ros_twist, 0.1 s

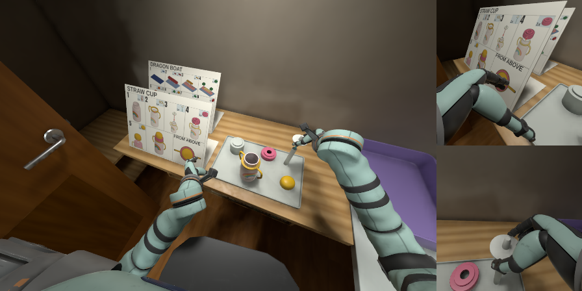R 552 -177 173, 36 42 -83, 77 -64 0, 33, tips 13 11 105, 13 76 107, 5 37 56. L 398 150 119, 62 -34 -71, -48 -88 0, 81, tips 13 10 103, 18 -89 104, 3 -89 105. Base. Head 14 44. Camera 137 19 599, 60 17 -78, 23 -97 -3

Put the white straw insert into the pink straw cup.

right_twist: {linear: {x: -0.001, y: 0.001, z: 0.179}, angular: {x: 0.00, y: 0.00, z: 0.00}}
right_gripper: {position: 0.031}
right_thumb: {thumb_x: 0.000, thumb_y: 0.000, thumb_z: 0.000}
right_index: {index_x: 0.000, index_y: 0.000, index_z: 0.000}
right_middle: {middle_x: 0.000, middle_y: 0.000, middle_z: 0.000}
left_twist: {linear: {x: 0.000, y: 0.000, z: 0.000}, angular: {x: 0.00, y: 0.00, z: 0.00}}
left_gripper: {position: 0.081}
left_thumb: {thumb_x: 0.000, thumb_y: 0.000, thumb_z: 0.000}
left_index: {index_x: 0.000, index_y: 0.000, index_z: 0.000}
left_middle: {middle_x: 0.000, middle_y: 0.000, middle_z: 0.000}
cmd_vel: {linear: {x: 0.000, y: 0.000}, angular: {z: 0.00}}
head: {pan: 0.00, tilt: 0.00}
